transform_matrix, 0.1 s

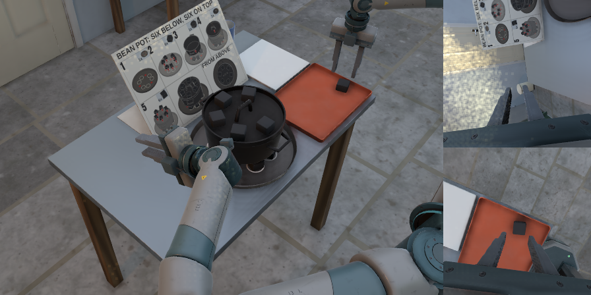R 580 -393 88, 0 1 -100, -97 -25 0, 54. L 703 330 228, 91 0 -41, -41 0 -91, 28. Base. Camera 72 769 1040, 45 -50 -74, -75 -67 0
right matrix: 0.252 -0.968 -0.001 0.580 -0.968 -0.252 0.007 -0.393 -0.007 0.000 -1.000 0.088; gripper: 0.054
left matrix: -0.004 -0.407 0.913 0.703 -1.000 0.001 -0.003 0.330 0.000 -0.913 -0.407 0.228; gripper: 0.028
base: 0.000 0.000 0.000

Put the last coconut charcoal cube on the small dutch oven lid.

right matrix: 0.296 -0.955 0.004 0.576 -0.955 -0.296 0.000 -0.408 0.001 -0.003 -1.000 0.075
left matrix: -0.003 -0.407 0.913 0.703 -1.000 0.002 -0.002 0.330 -0.001 -0.913 -0.407 0.228
